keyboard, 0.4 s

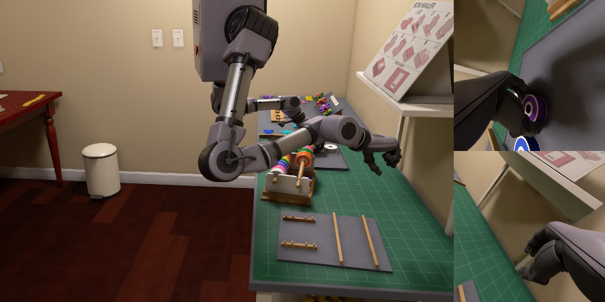R 449 453 997, 42 91 7, 82 -41 40, 30, tips 15 24 124, 22 69 125, 5 69 126, -11 40 66, -27 38 59. L 393 645 1640, 30 92 25, -64 0 77, 52, tips 15 -13 124, 24 -81 125, 5 -81 125, -11 -40 63, -27 -38 57. Base. Camera 670, 0 38 93, 100 0 0

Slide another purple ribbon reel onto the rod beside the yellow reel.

L> a6 r54 s15 k3 q1 j1 x15 thumb 0 -1 0 index -1 2 0 middle 0 2 0 ring 0 0 -3 little 0 0 -3
